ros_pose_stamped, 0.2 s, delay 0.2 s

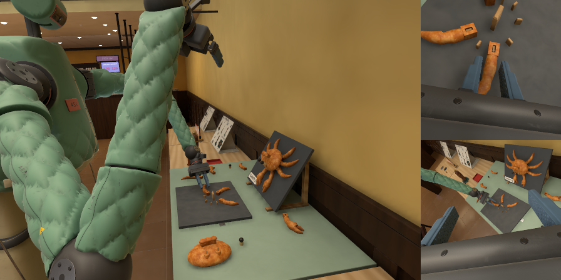R 586 -229 1520, 36 82 -45, 79 -52 -32, 110. L 606 295 908, 22 -68 -70, -95 -30 0, 27. Camera 527 -973 1469, 9 97 -24, 99 -11 -6
right_pose: {position: {x: 0.5860, y: -0.2292, z: 1.5200}, orientation: {x: -0.787, y: -0.327, z: -0.378, w: 0.362}}
right_gripper: {position: 0.1100}
left_pose: {position: {x: 0.6057, y: 0.2946, z: 0.9084}, orientation: {x: 0.744, y: -0.545, z: 0.313, w: 0.227}}
left_gripper: {position: 0.0275}

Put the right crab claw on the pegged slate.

right_pose: {position: {x: 0.5857, y: -0.2302, z: 1.5200}, orientation: {x: -0.786, y: -0.327, z: -0.379, w: 0.363}}
left_pose: {position: {x: 0.6186, y: 0.3685, z: 0.9348}, orientation: {x: 0.744, y: -0.548, z: 0.307, w: 0.228}}
